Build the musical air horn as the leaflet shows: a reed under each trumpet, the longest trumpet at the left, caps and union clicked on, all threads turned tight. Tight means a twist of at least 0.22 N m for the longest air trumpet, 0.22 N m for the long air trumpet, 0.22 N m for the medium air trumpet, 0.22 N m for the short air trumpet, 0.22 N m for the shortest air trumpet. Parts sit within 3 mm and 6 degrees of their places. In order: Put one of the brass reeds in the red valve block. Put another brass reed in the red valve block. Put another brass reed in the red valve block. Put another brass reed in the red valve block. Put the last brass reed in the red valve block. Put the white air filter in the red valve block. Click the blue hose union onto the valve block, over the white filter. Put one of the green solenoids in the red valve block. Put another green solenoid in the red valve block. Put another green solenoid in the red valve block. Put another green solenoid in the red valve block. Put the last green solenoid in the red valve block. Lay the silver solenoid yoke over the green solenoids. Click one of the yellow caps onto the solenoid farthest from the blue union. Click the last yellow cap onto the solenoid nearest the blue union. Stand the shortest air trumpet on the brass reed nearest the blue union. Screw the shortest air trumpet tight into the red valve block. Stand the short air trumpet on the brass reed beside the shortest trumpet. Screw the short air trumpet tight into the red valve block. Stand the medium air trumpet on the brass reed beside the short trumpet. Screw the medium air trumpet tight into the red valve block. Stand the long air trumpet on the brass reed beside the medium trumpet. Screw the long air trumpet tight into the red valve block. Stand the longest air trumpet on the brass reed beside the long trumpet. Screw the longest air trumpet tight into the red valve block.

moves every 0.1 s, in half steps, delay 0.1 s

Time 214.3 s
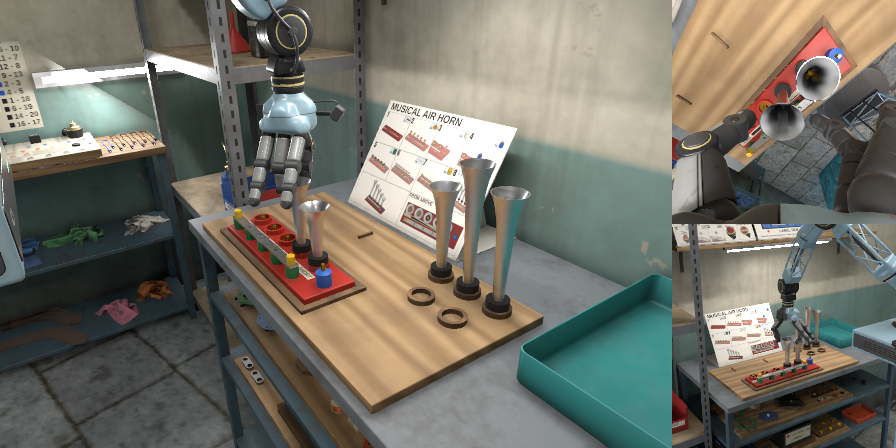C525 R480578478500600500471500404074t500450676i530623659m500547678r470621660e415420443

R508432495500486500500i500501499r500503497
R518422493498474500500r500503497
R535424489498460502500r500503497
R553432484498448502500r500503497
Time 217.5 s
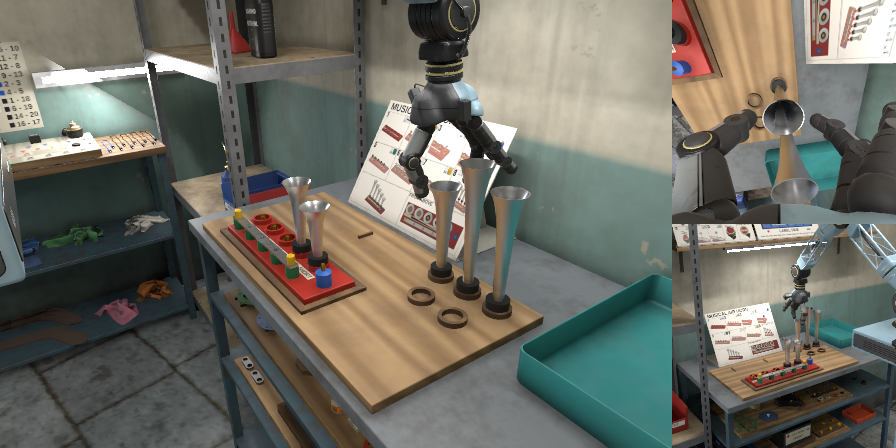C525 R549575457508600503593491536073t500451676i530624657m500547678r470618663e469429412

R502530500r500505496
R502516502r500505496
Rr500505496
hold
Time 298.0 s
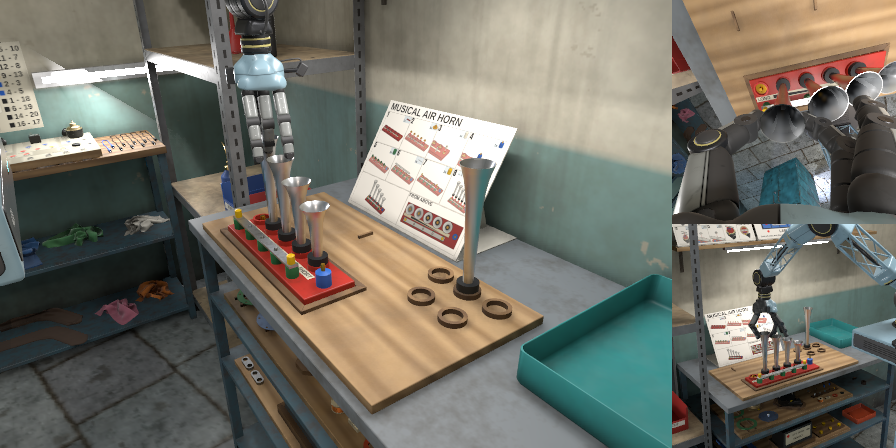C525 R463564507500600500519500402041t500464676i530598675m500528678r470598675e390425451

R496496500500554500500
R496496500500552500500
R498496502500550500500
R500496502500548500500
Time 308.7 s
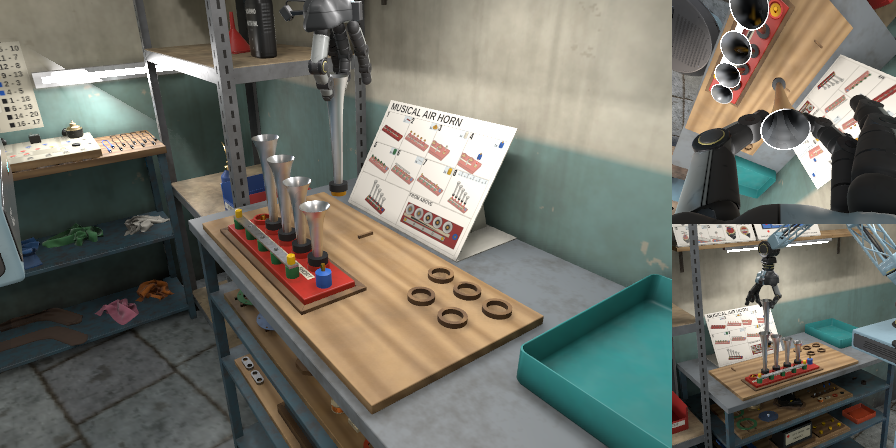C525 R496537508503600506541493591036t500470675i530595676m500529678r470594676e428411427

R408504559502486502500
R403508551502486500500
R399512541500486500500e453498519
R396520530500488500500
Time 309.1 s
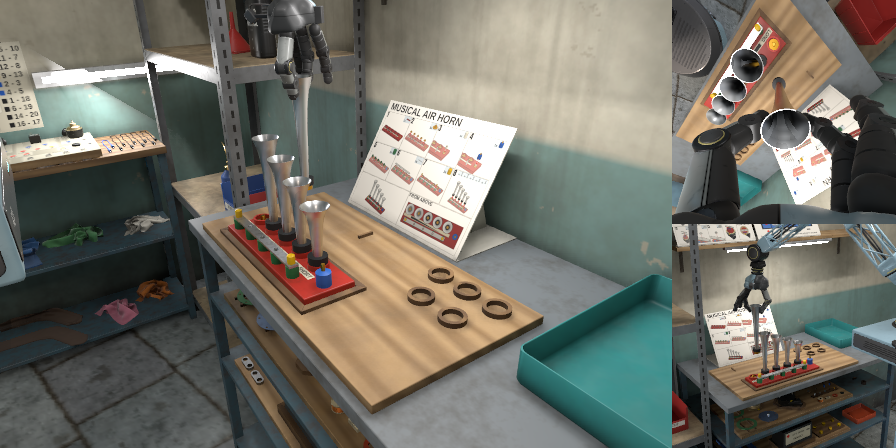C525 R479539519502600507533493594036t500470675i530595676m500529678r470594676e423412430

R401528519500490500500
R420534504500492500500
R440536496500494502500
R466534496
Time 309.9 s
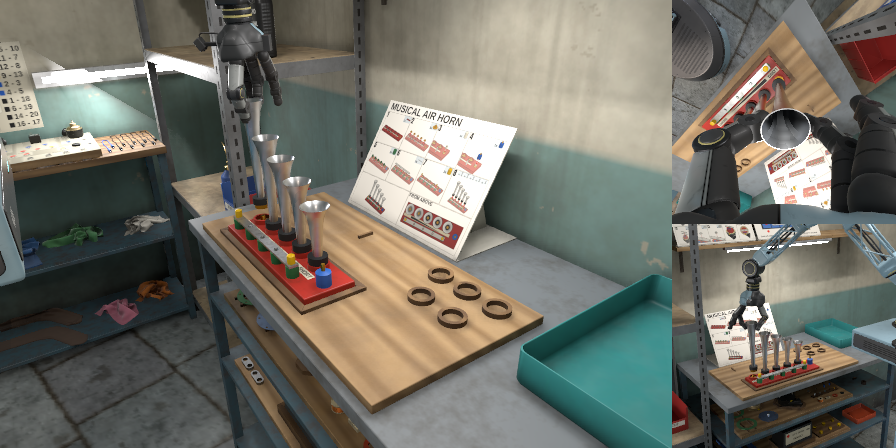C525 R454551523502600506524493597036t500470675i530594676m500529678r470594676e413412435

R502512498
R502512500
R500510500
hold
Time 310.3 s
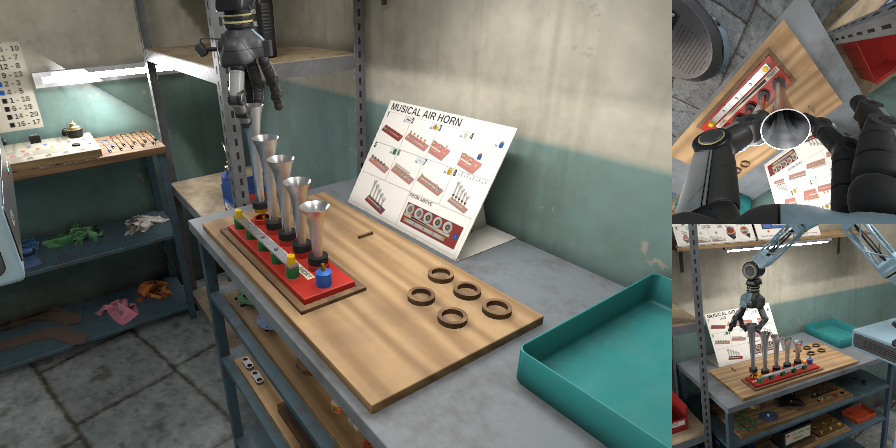C525 R454554523502600506524493597036t500470675i530594676m500529678r470594676e414413436

hold
hold
R500502500
R502504500
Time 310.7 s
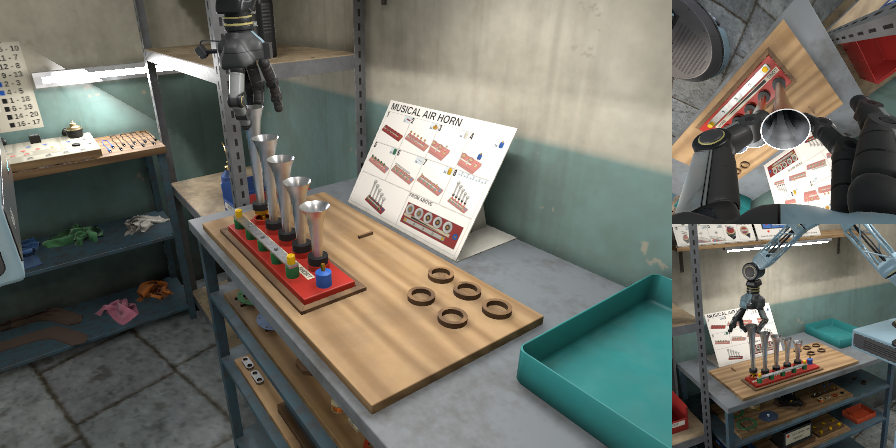C525 R454555523502600506524493597036t500470675i530594676m500529678r470594676e414414436

R502506500
R502504500
R500504498
R500504498
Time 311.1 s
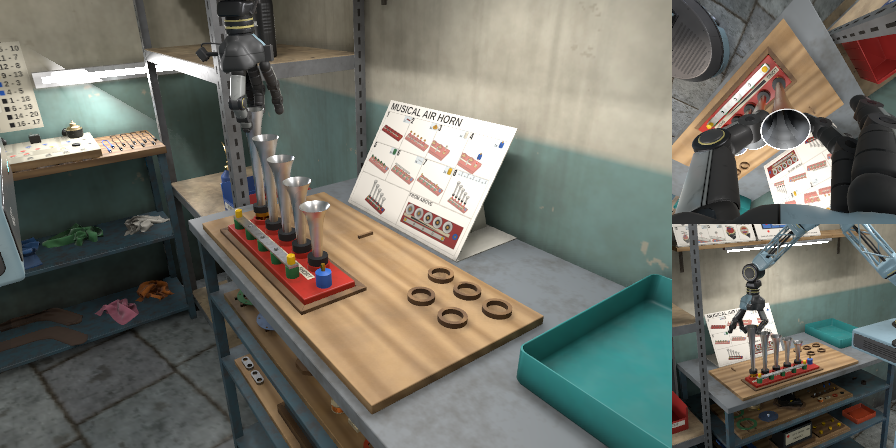C525 R454556523502600506524493597036t500470675i530594676m500529678r470594676e414414437

R500506500
R500504500
R500502500
hold
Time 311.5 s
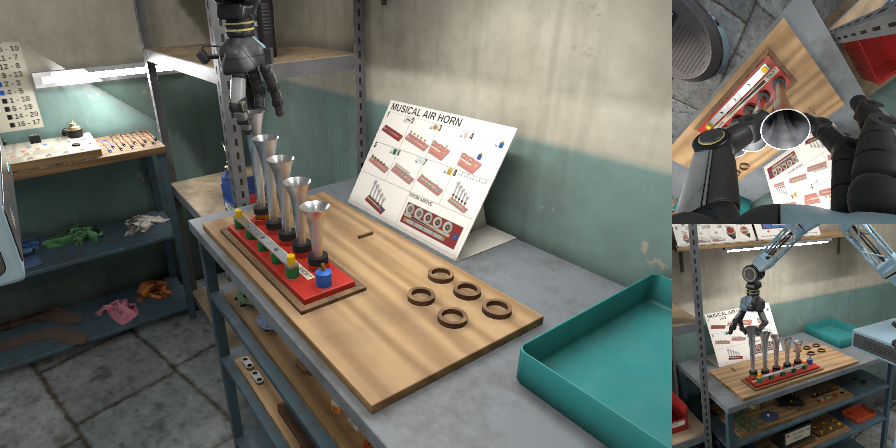C525 R454557523502600506524493597036t500470675i530594676m500529678r470594676e415415437

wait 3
R500500498
R500502500
R500504500
R500504500
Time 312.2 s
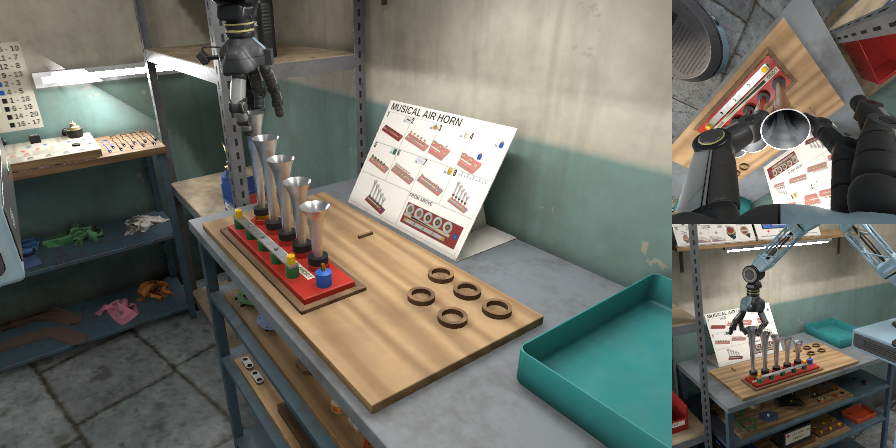C525 R454558523502600506524493597036t500470675i530594676m500529678r470594676e415415438

hold
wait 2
R500502498
R500504498500504500500
R500504500500526500500
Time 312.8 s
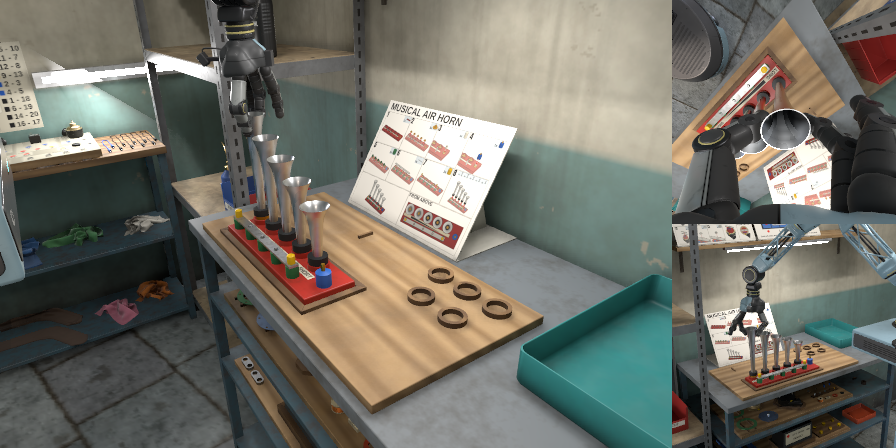C525 R454558523502600506524493597036t500470675i530594676m500529678r470594676e415415438

R500500504500554500500
R500500504500576498500
R500500504500588498500
R500500504500594498500
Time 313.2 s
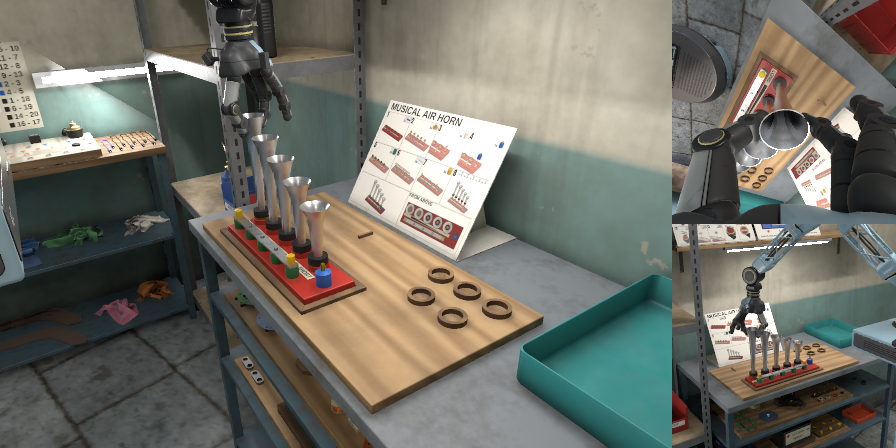C525 R454559522504600505562493578035t500469676i530594676m500528677r470594676e407417441

R500500504500594498500e442518528
R500500506500594498500
R500500506500594498500
R500500506500596498500
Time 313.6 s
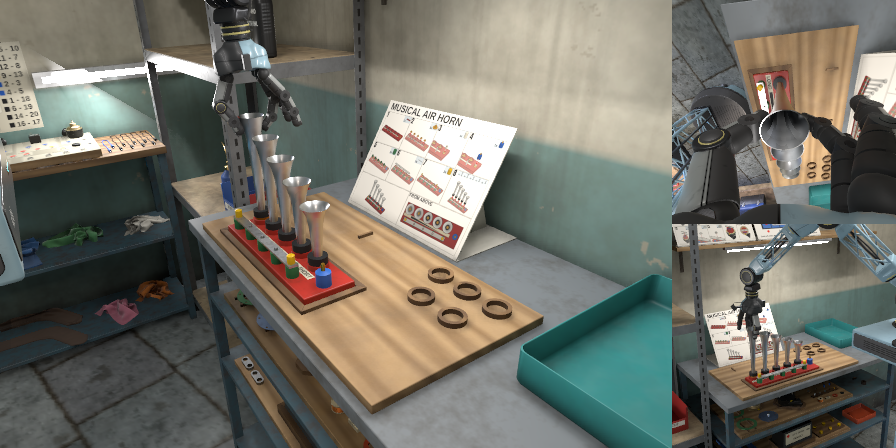C525 R454559522506600501598494521035t500469676i530594676m500528678r470594676e396420447

R500500506500596498500
R500500506500598498500
R502500506500598498500e456536529
R502500506500598498500
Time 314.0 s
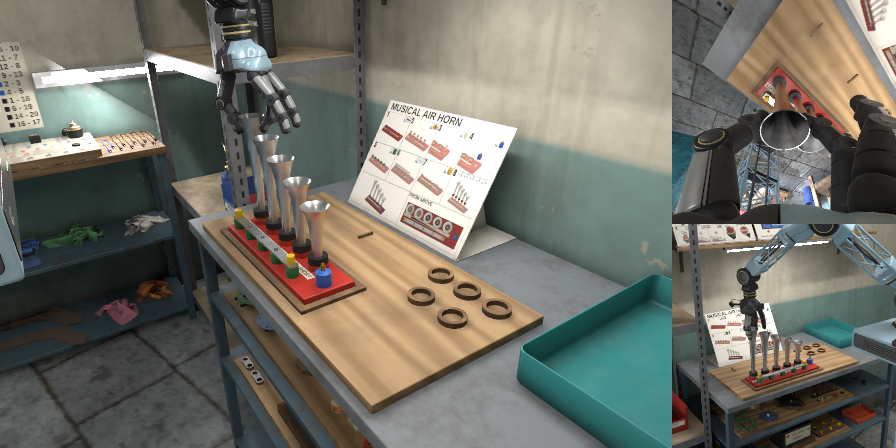C525 R454559522506600497591493460035t500470676i530594676m500528678r470594676e389425451

R502500506500598498500
R502500506500598498500
R502500506500598498500
R504500506500598498500
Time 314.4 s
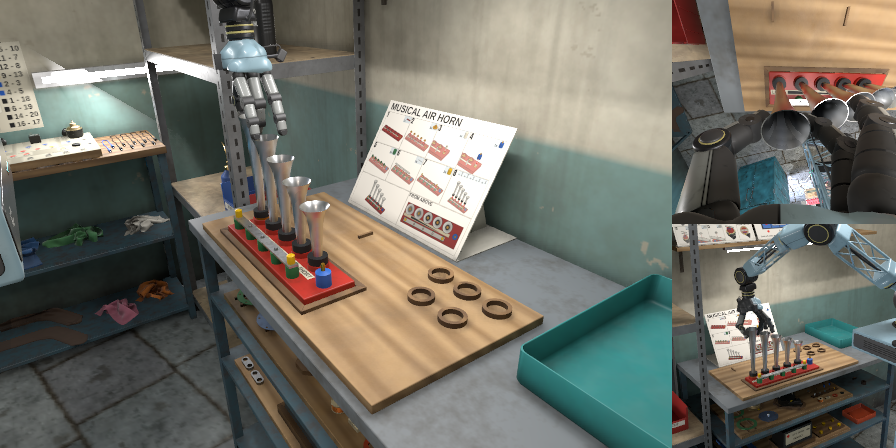C525 R454559523503600494542493410035t500470675i530594676m500529678r470594676e382431456

R504500506500598500500e478534522
R504500504500598500500
R502500504500596500500
R502498504500582498500
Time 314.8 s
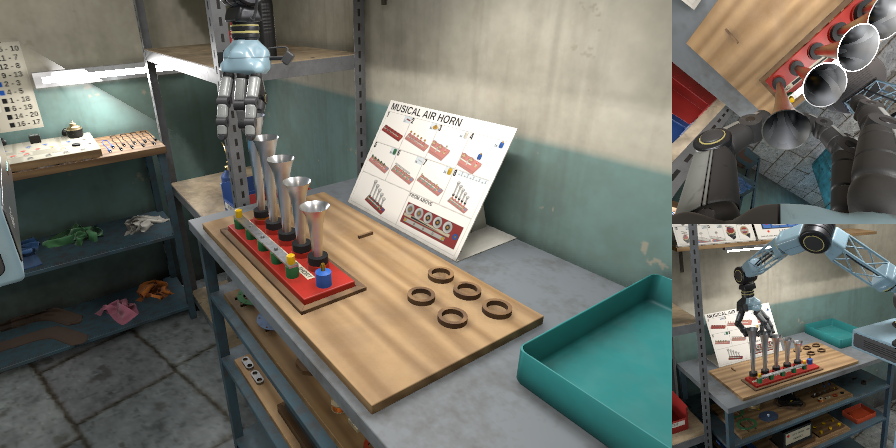C525 R454559523497600493463493407035t500471675i530594676m500530678r470594676e377439461

R502498504500564498500
R502500504500536500500
hold
hold
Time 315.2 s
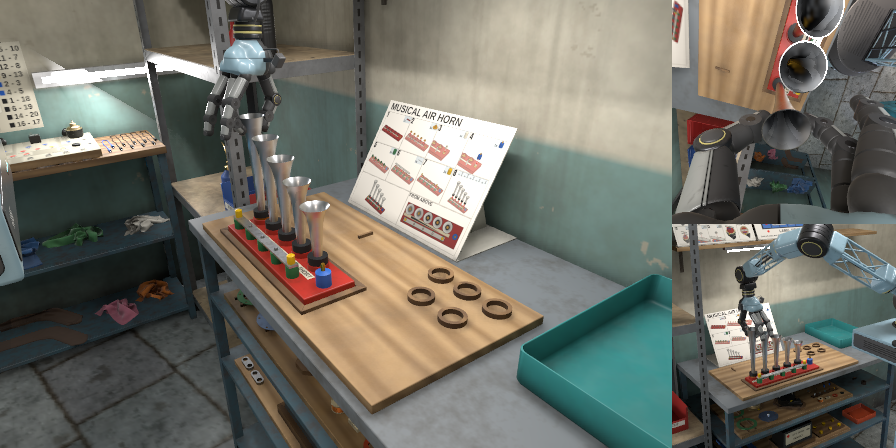C525 R454559523495600495431493428035t500471675i530594676m500530678r470594676e375441462

Rt500521492m500463484
R500500504500498500500t500510497m500481494
R500498504500496500500t500499500m500499500
R500498504502496500500m500500501
R500498504502496500500t500499500m500499500
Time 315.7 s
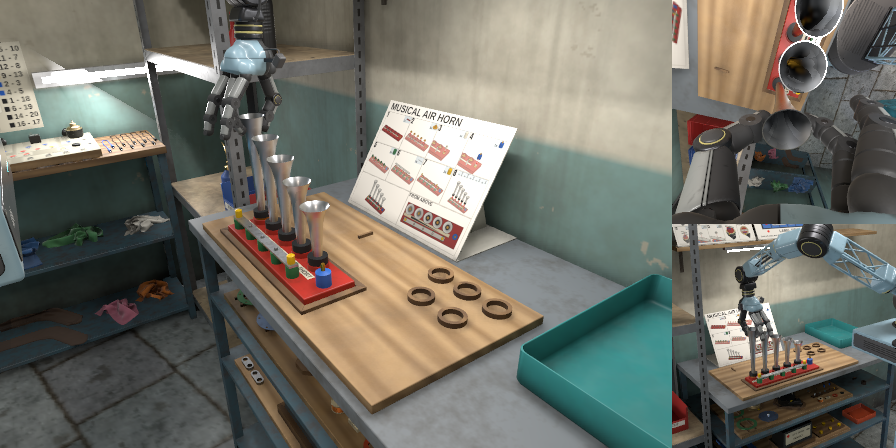C525 R454559523495600494432492427038t500470675i530594676m500532678r470594676e375441462

R500498502500496500500t500499500m500499500
R502498500500494500500t500498500i500502499m500499499r500502499
R500494498500476500500t500494500i500506497m500503499r500506498e498494496
R500490496502452500500t500490500i500516491m500506498r500515492
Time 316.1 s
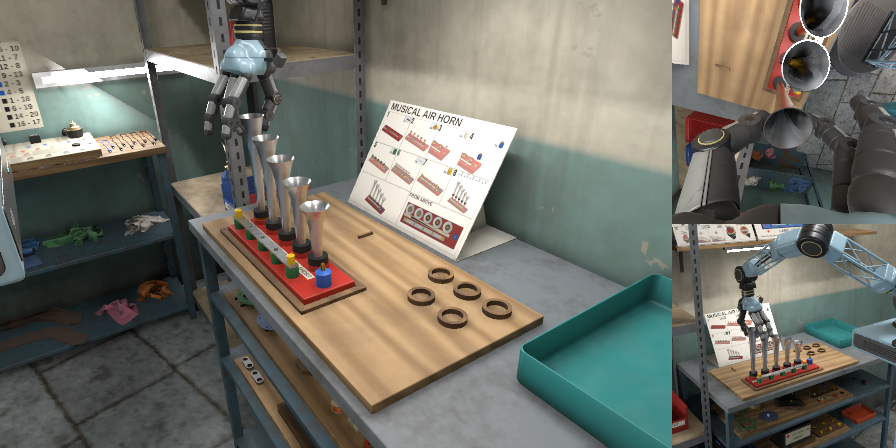C525 R454559523495600495435493425041t500470675i530595676m500534679r470595676e376441461

R498488496502430498500t500491500i500520488m500508499r500517490
R500490496502416498500t500493500i500519488m500504500r500516490
R500490496504408500500i500515490r500513491
R500492496504406502500i500509493r500510492e522464476
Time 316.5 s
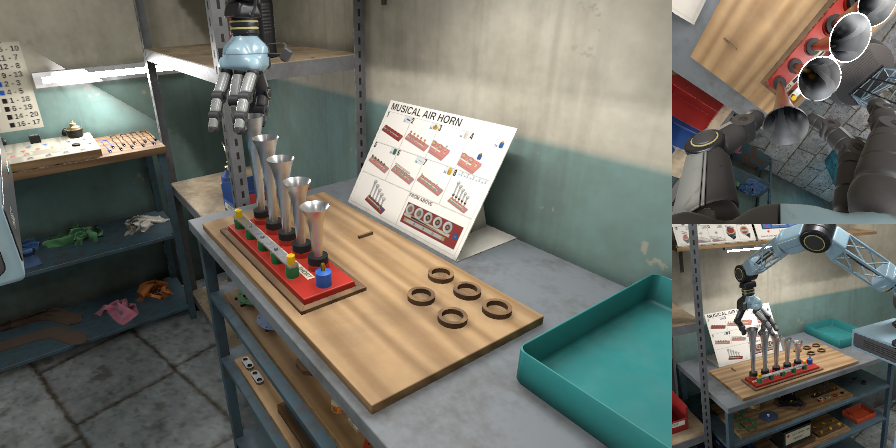C525 R454557523499600494485494401057t500460675i530617663m500541678r470614665e379433457

R500494498504408502500i500505496m500499500r500508494e524466476
R500496498504408502500i500503497
R502498498504408504500r500503498
R502498500504408504500
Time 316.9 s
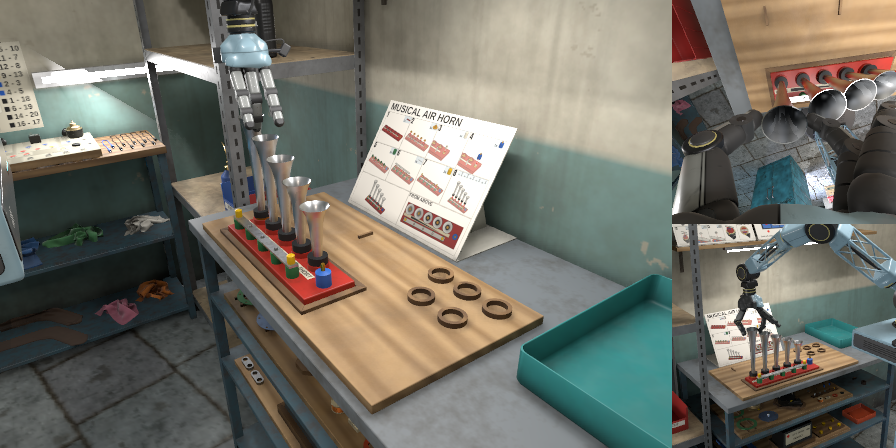C525 R454556522501600498552497415058t500459675i530622659m500540678r470624657e386426452

R502498502504406504500e539476479
R500498500502406502500
R500498500502404502500i500504496
R500500500500404502500
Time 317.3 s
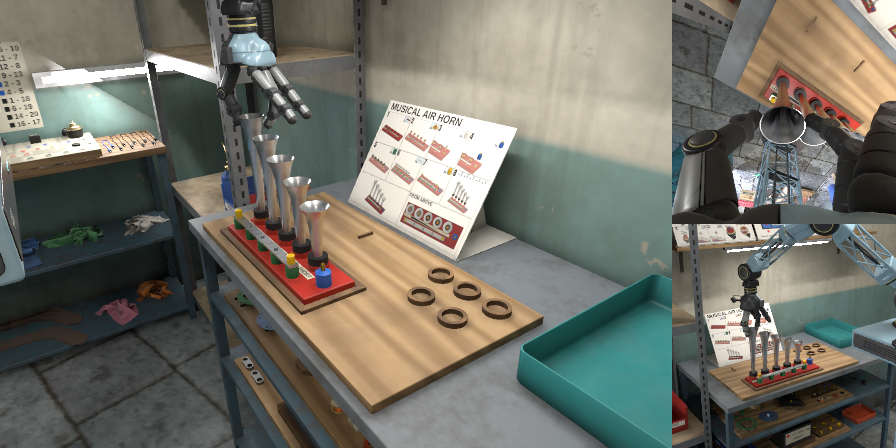C525 R454556523501600500592499460058t500459675i530622659m500540678r470625657e392423449

R502500502500404502500
R500500502500404502500
R500498500500402502500
R500498500500402500500e535490485
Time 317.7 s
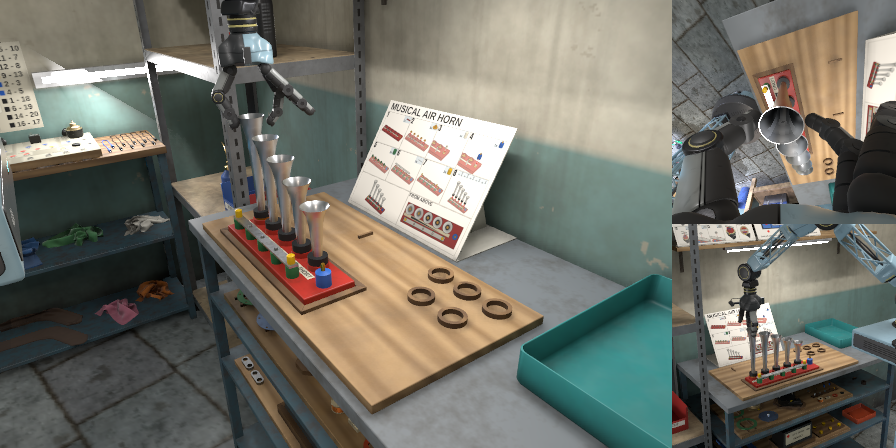C525 R454556523500600500592500540058t500459675i530622659m500540678r470625657e404419444

R498498502502404500500
R498500502500404502500
R500500500500404502500
R500500498500404502500
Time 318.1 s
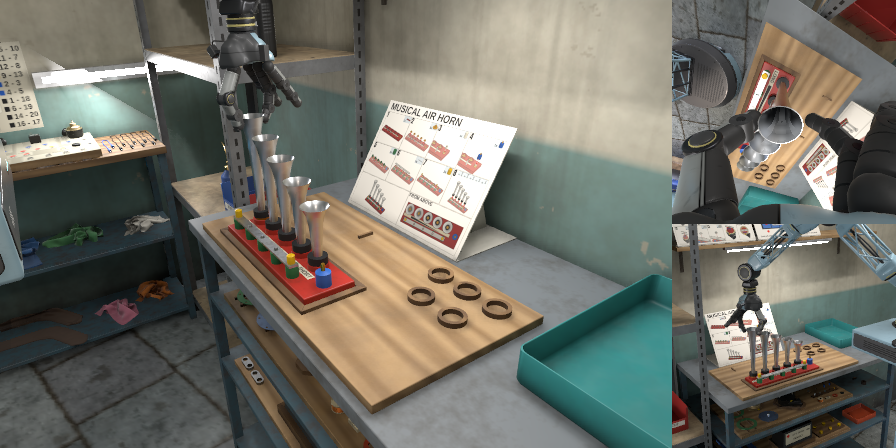C525 R454556523500600500542500591059t500458676i530622659m500540678r470625657e412417441

R496498498500404502500e533496486
R498498500500402502500
R498500500500402500500
R500500498500404500500
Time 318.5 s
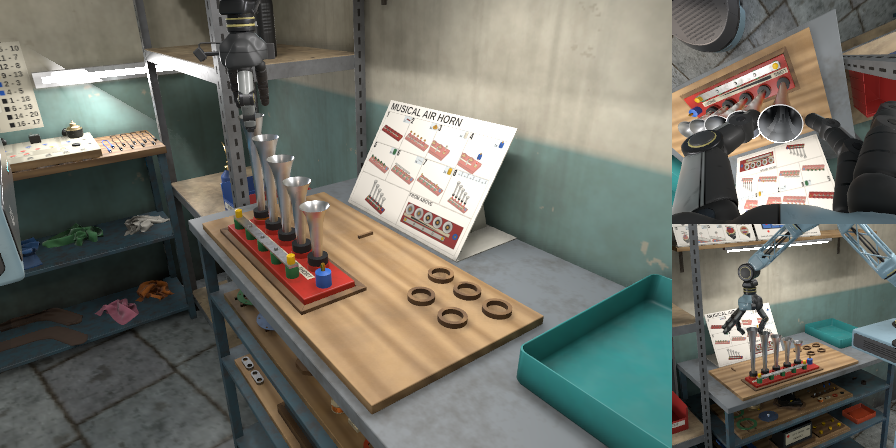C525 R453556523500600500480500598059t500458676i530622659m500540678r470625657e418417438

R498500498500404502500
R498500498500404502500
R500500498500402502500
R500500498500402502500e535502485
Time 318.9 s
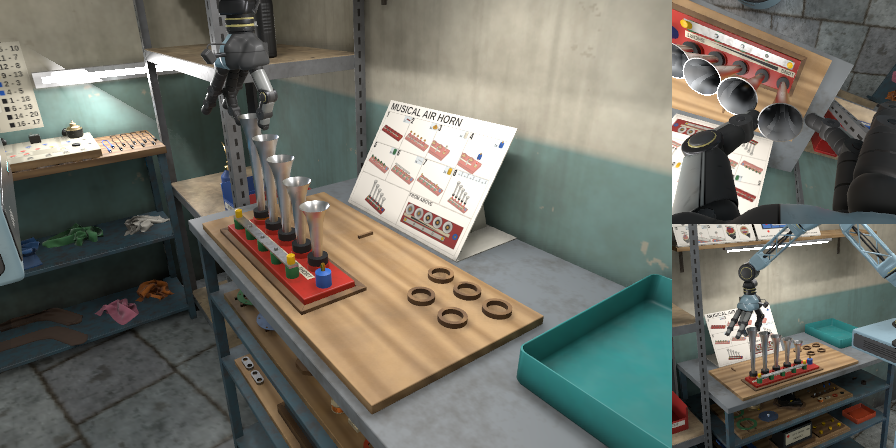C525 R453556523500600500420500560059t500458676i530622659m500540678r470625657e426417435

R500500498500404502500
R500500498500404502500
R502500496502404500500
R502500496502408500500
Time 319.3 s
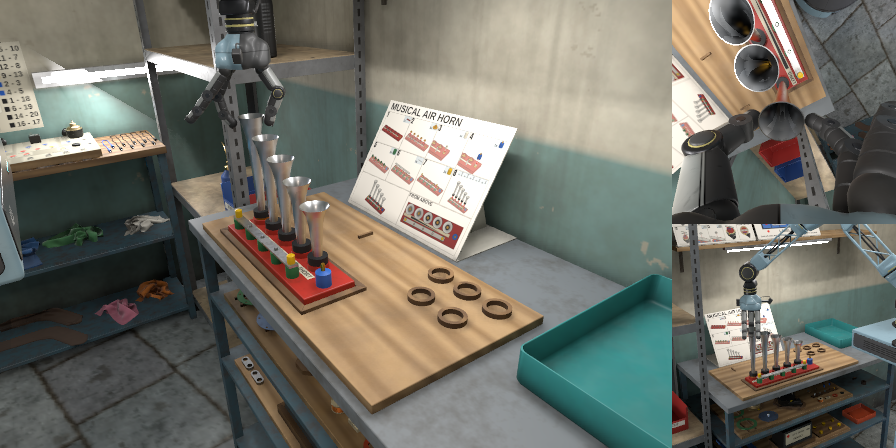C525 R453556523500600499402500482059t500458676i530622659m500540678r470625657e437418431

R500500498500416502500
R500500500500444502500
R502500500500478500500
hold
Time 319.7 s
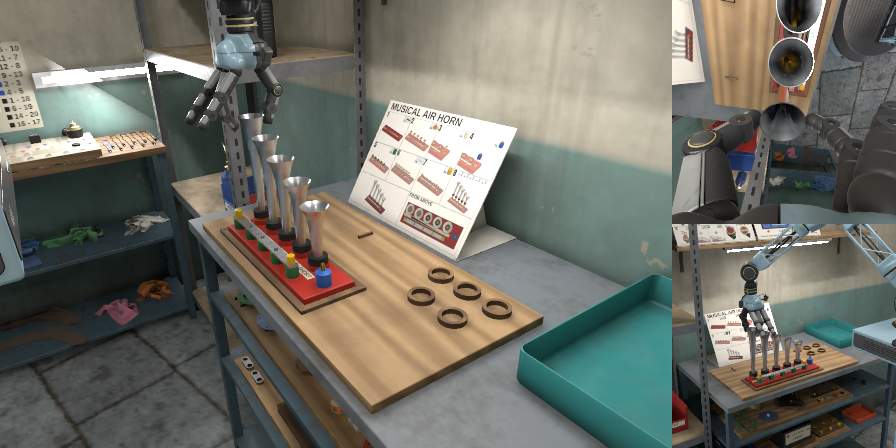C525 R453556522500600500422500437059t500458676i530622659m500540678r470625657e442419429

hold
R500500500500504500500i500503498m500499500
R500500500500506500500t500504500m500496500
R500498500m500495500
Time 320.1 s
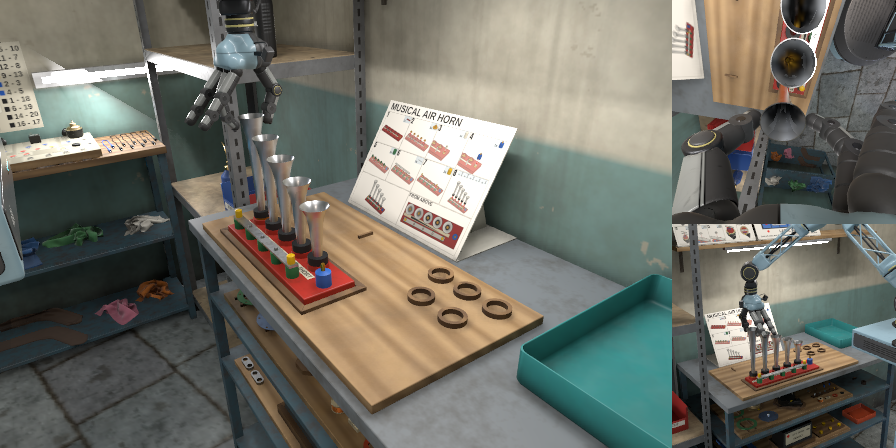C525 R453556522500600500422500437058t500458676i530623658m500539678r470625657e442419429

R500498500500502500500t500505500m500495500
R502500500500502500500t500505500m500495500
R500500498t500500501m500495500
R500500498500502500500t500501500m500497500
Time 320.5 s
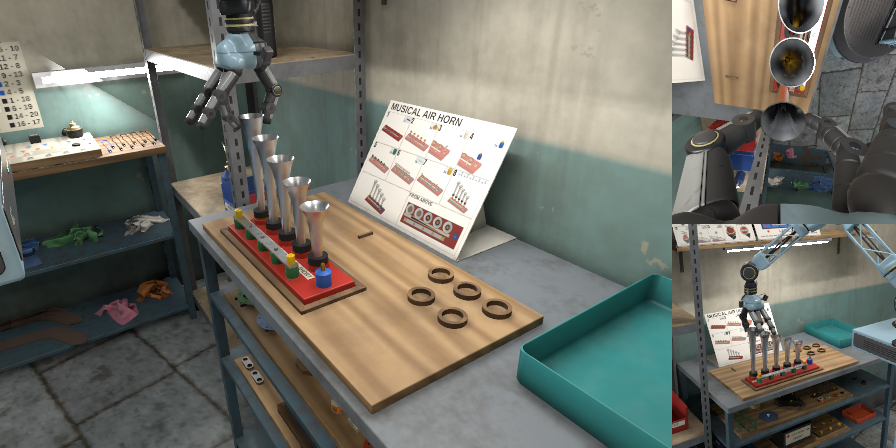C525 R453556522500600500421500439049t500462676i530625657m500535678r470625657e442419429

R500500498500506500500t500506499i500496504m500491498r500498502
R500500500500526500500t500511497i500493506m500486496r500494505
R500500500500548500500t500513497i500493506m500483495r500492507
R498500500500572500500t500513497i500492506m500482495r500492506
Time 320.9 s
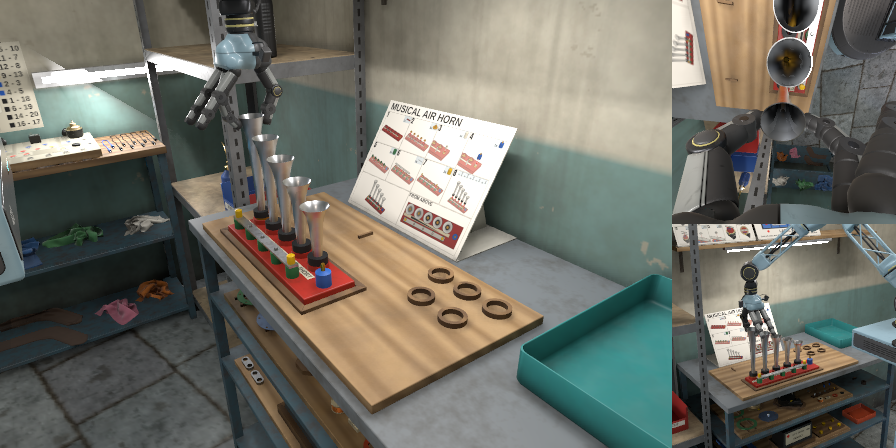C525 R453556522500600500416500446047t500462676i530622660m500533678r470623659e441419429

R500498500500590500500i500492506r500492506e457492515
R498498502500598500500i500492506r500492506
R498498502500600498500i500492505r500492505
R500498500500598498500i500492505m500484496r500492505
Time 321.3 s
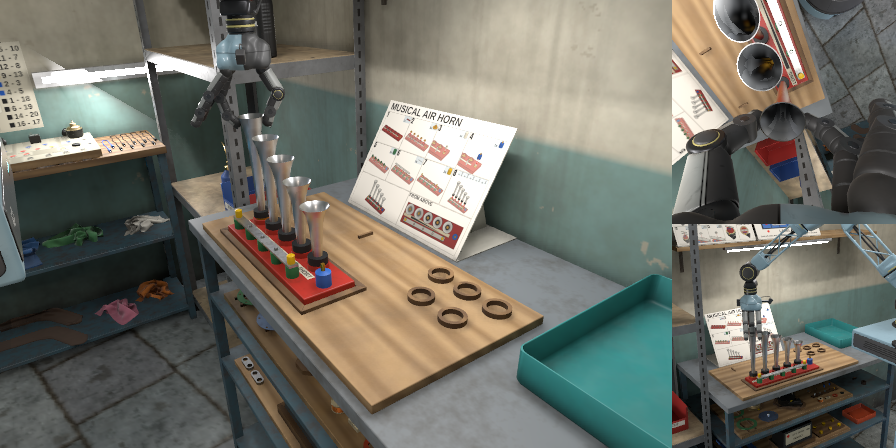C525 R453556523500600500401500514045t500463676i530611668m500531677r470612668e431417433

R498498500500598498500t500513497i500492505
R498498500500598500500i500492505r500493504
R498498500500598500500
R498498500498598498500
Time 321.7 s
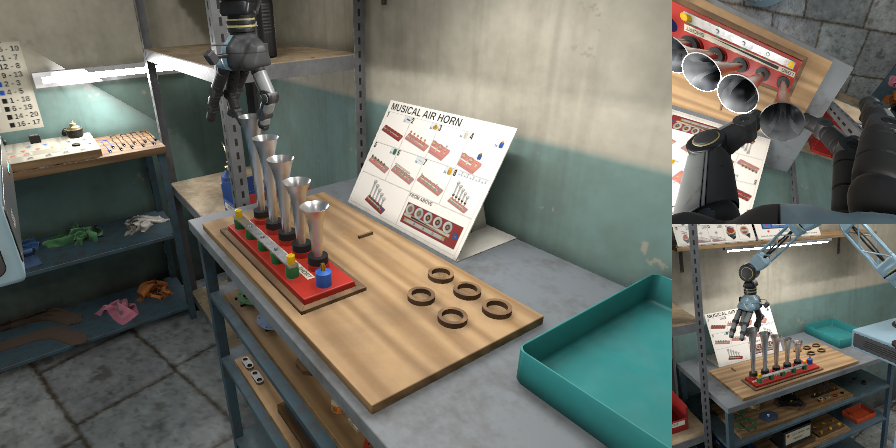C525 R454556523500600500429500570045t500463676i530603673m500531677r470604672e425417435

R498498500498598498500i500499500r500496502e451502522
R498498502500598498500
R496498502500598498500
R496498502498600500500t500513497i500498501r500498501
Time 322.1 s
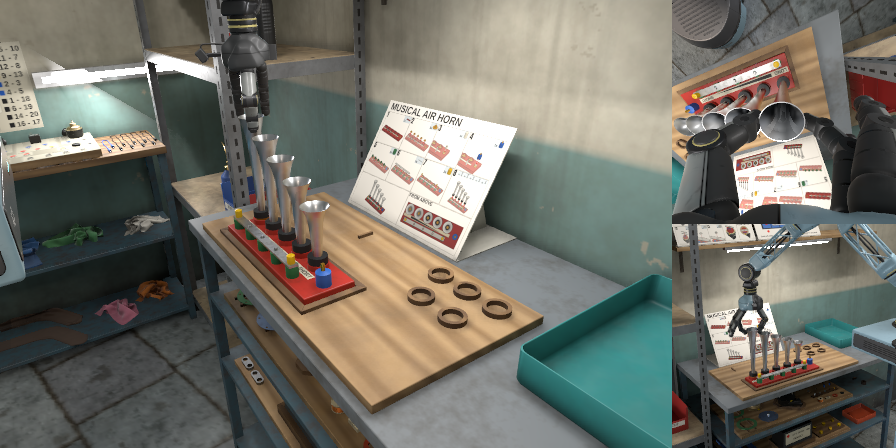C525 R454556523500600500504500600045t500462676i530599675m500531677r470599675e414417440

R496498502498600500500
R496498502500598500500
R496498502500598498500
R496498504498598498500e451512522
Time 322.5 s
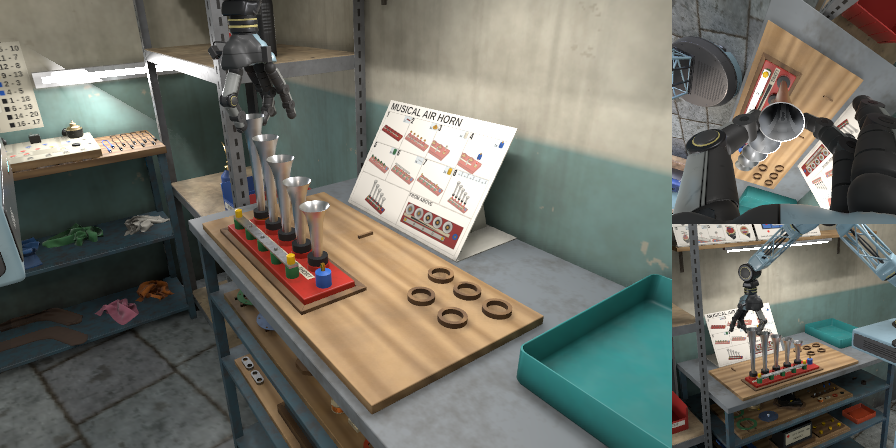C525 R455556522500600500570500571045t500462676i530597676m500530677r470597676e406418443

R496498504498598500500
R496498504500598500500
R498498502500598500500
R500496500500598498500e453516519
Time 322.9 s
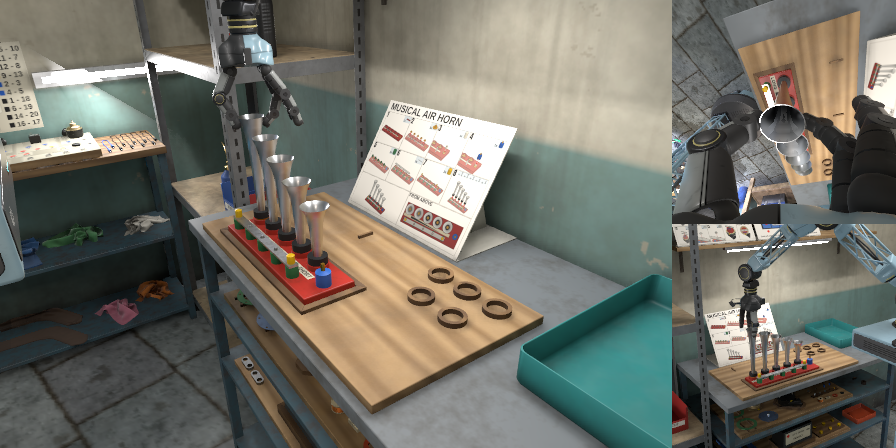C525 R454556522500600500600500506044t500463676i530597676m500530678r470597676e398421447

R500498502500598498500
R500498502500598498500
R500496500500596500500
R500498500500594500500
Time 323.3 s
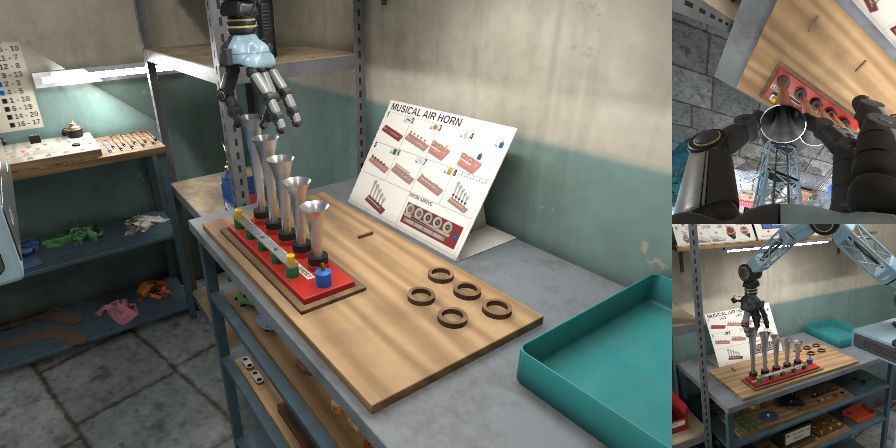C525 R454556522500600500584500445044t500464676i530597676m500531678r470597676e390423450

R500498500500594498500e457524517
R500496500500594498500
R500496500500594500500
R500498500500594500500
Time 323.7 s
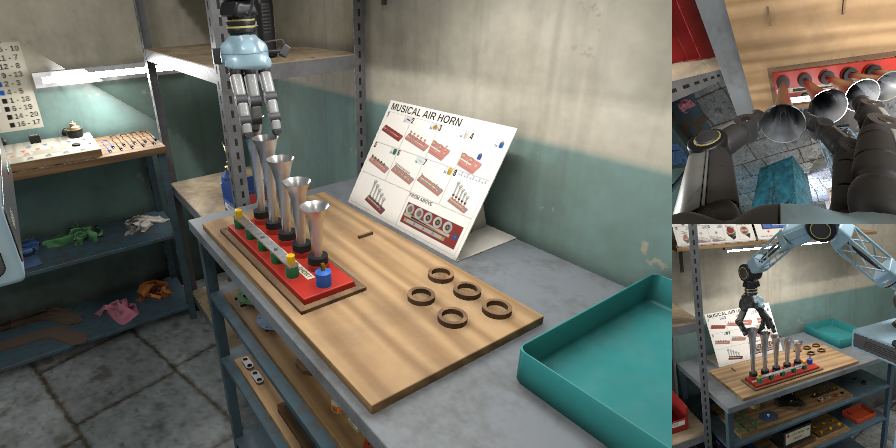C525 R454556522500600500520500402044t500464676i530597676m500531678r470597676e380429454

R500498500500592500500e459530519
R498498500500590498500
R498498500500582498500
R500496500500570500500
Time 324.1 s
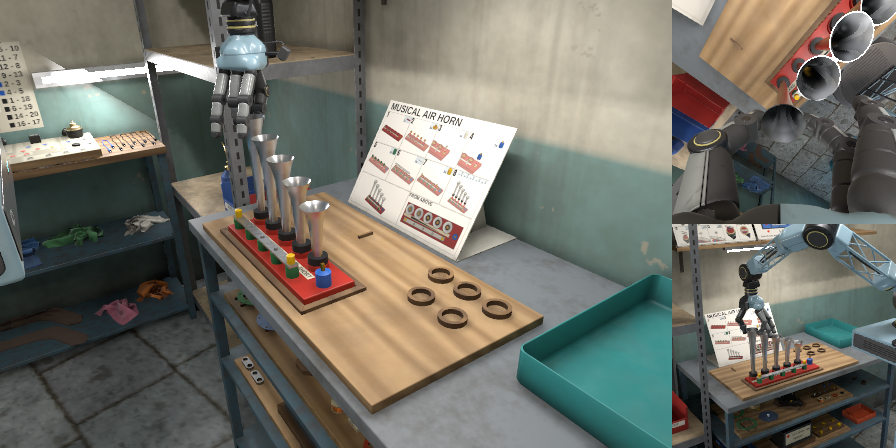C525 R453556522500600500453500411044t500464676i530597676m500531678r470597676e372435457

R500496500500546500500
hold
R500496500500504500500
hold
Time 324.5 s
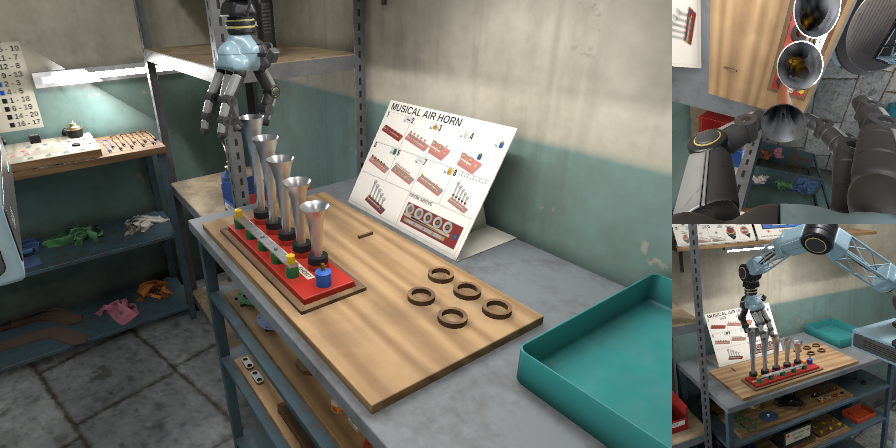C525 R453556522500600500431500428044t500464676i530597676m500531678r470597676e371437458

hold
R500496500500496500500t500510498i500499500m500485496r500499500
R500496500500494500500t500505499m500493498
Rt500499500i500501500m500500501r500501500
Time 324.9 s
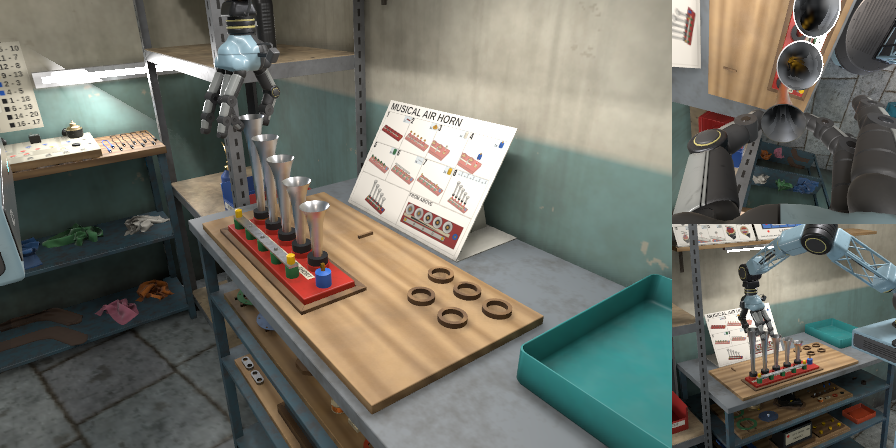C525 R453556522500600500432499427044t500464676i530596676m500531678r470596676e371437458

R500498500500496500500i500501500m500501500r500501500
Rt500499500
R500498498500492500500t500499500m500500499
R500498498500466500500t500498500m500501499
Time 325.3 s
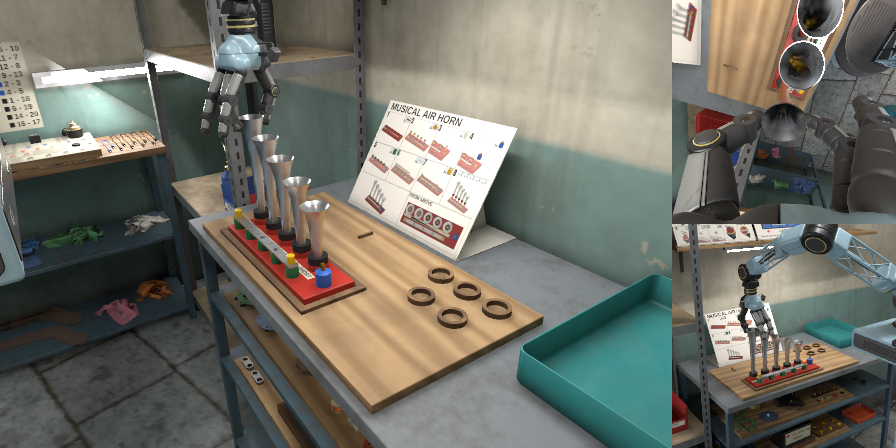C525 R453556522500600500433499425047t500463676i530597676m500534679r470597676e371437458

R502500498500438500500t500494500i500505497m500506500r500505497
R502500498502418500500i500515491m500506500r500514491e525476486
R502500498502410500500t500497500i500516490r500520487
R500498498500408500500i500516489
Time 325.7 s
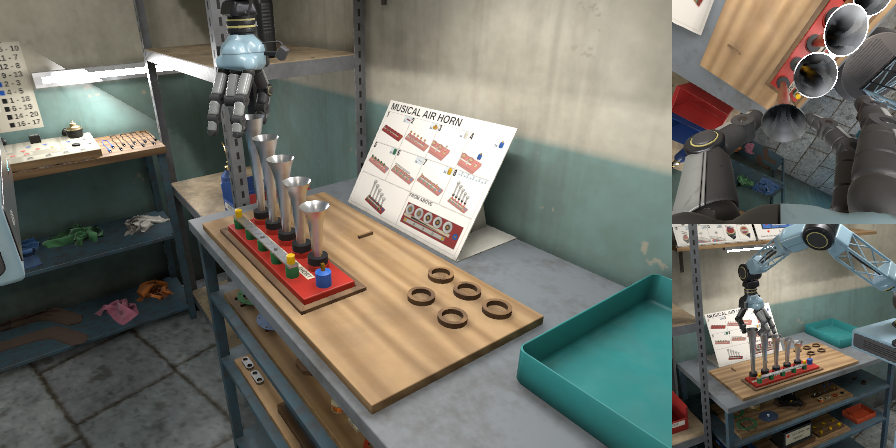C525 R454556522500600500476500403057t500458676i530606671m500539678r470606671e377432455

R502498500500408502500i500514490r500513491
R504500500500408502500i500511492r500509493
R502500500500406500500
R500498500500404500500i500502498e535480483
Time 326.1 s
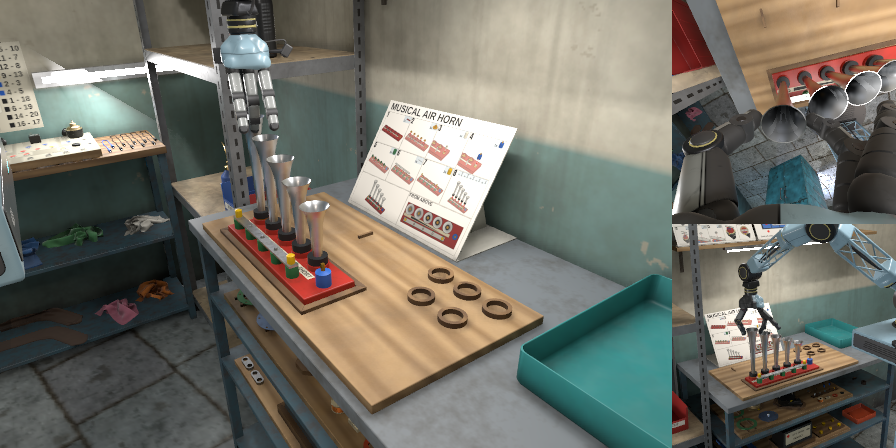C525 R454556522500600500544500410058t500458676i530623658m500540678r470623659e385426452

R500498502502404502500i500502498r500501499
R502500500500406502500r500501499
R504498500500406502500
R500498500500404502500e537484485
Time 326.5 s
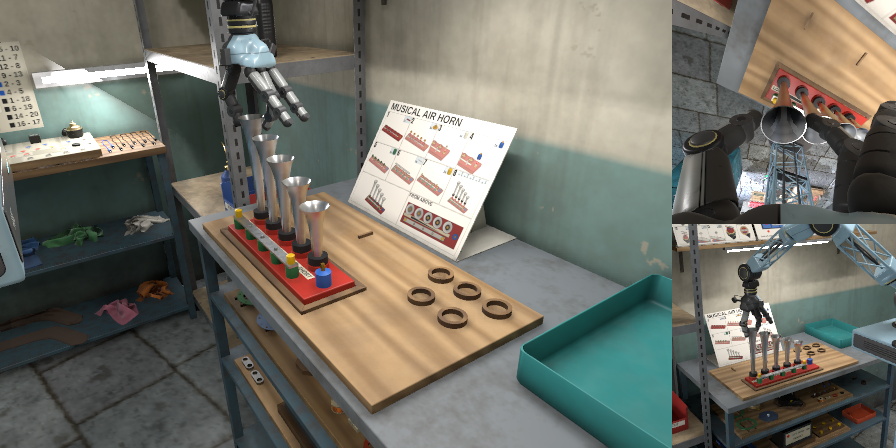C525 R454556522500600499592500461058t500458676i530622659m500540678r470624657e394422448

R500500502502404502500
R500500502502404500500i500503497
R500500500500404500500
R498498500500406502500
